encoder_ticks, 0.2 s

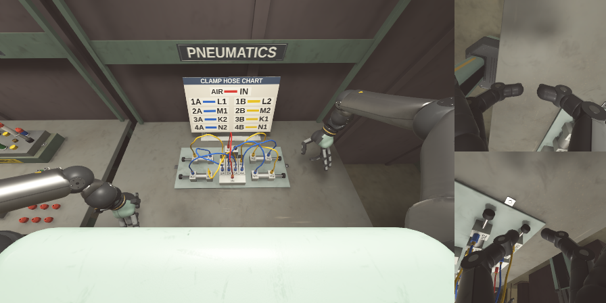R joints 87 44 -126 59 -65 34 -112, 528 -415 151, -23 24 -94, -78 -63 3, 29, tips 0 -24 145, 23 102 129, 0 22 146, -23 102 130. L joints 70 85 -114 128 -55 -27 -44, 262 387 122, 0 1 -100, 98 19 0, 16, tips 0 18 129, 23 -101 131, 0 -16 130, -23 -103 129. Torso joints 923. Base. Head 0 57. Camera 124 0 816, 54 0 -84, 0 -100 0
3043,2545,617,2715,1311,2439,778,29,0,-24,145,23,102,129,0,22,146,-23,102,130,2844,3019,755,3508,1426,1739,1545,16,0,18,129,23,-101,131,0,-16,130,-23,-103,129,923,0,0,2048,2048,2699

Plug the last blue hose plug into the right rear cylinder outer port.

done
